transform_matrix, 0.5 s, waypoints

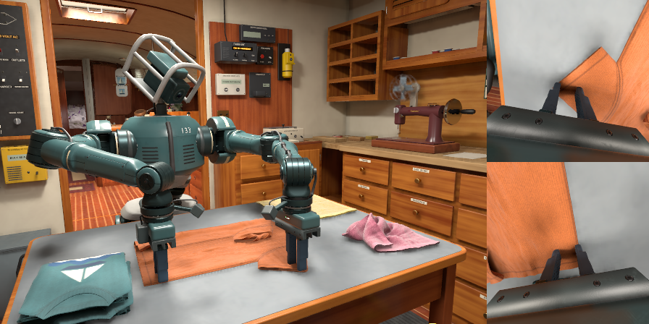R 555 -123 816, 0 -1 -100, 100 0 0, 29. L 644 167 815, 3 -1 -100, -100 -3 -3, 29. Base. Camera 1253 -236 1165, -90 41 -16, 41 91 -2
right matrix: -0.003 1.000 0.000 0.555 1.000 0.003 -0.006 -0.123 -0.006 0.000 -1.000 0.816; gripper: 0.029
left matrix: 0.026 -0.999 0.027 0.644 -1.000 -0.026 -0.008 0.167 0.009 -0.027 -1.000 0.815; gripper: 0.029
base: 0.000 0.000 0.000

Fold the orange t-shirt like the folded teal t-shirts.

right matrix: -0.012 1.000 0.003 0.555 1.000 0.012 -0.005 -0.123 -0.005 0.003 -1.000 0.811; gripper: 0.023
left matrix: 0.026 -0.999 0.028 0.643 -1.000 -0.026 -0.007 0.167 0.008 -0.027 -1.000 0.810; gripper: 0.023
